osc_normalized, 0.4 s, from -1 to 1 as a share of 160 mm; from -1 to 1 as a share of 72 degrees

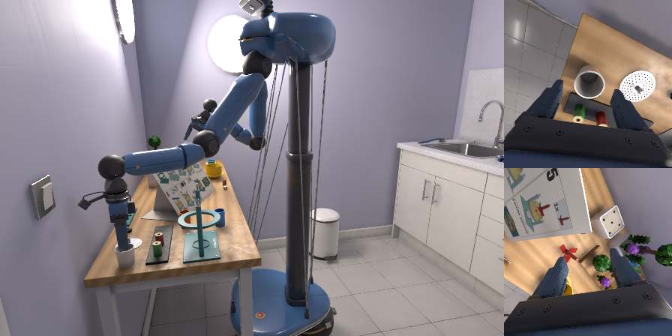R 439 -215 259, 50 0 -87, 85 -21 49, 70. L 512 577 95, 0 0 -100, 40 -92 0, 80. Base. Camera 105 1412 526, 0 -97 -25, -100 0 -2

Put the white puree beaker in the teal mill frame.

[0.000, 0.000, 0.000, 0.000, 0.000, 0.000, -0.49, 0.003, -0.010, -0.049, 0.001, -0.005, -0.006, -0.64, 0.000, 0.000, 0.000]
